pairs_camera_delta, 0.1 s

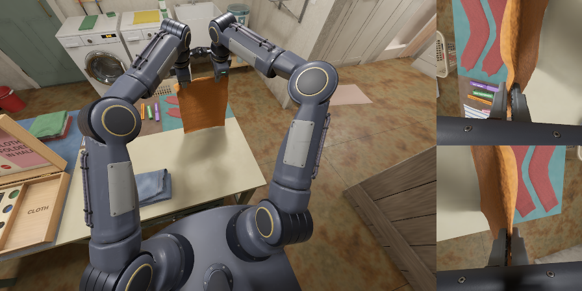R -6 -294 687, -10 24 97, -26 -94 21, 4. L -145 -261 665, -10 25 96, 25 94 -21, 5. Base. Head -16 56. Camera 1557, 0 -56 -83

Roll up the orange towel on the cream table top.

R: position x=-4 y=-28 z=-15 rotation rx=+3.0 ry=-0.7 rz=+0.4 grip=-4 | L: position x=-4 y=-29 z=-15 rotation rx=+2.8 ry=-0.6 rz=+0.4 grip=-1 | base forward=+0 left=+0 turn_left=+0.0
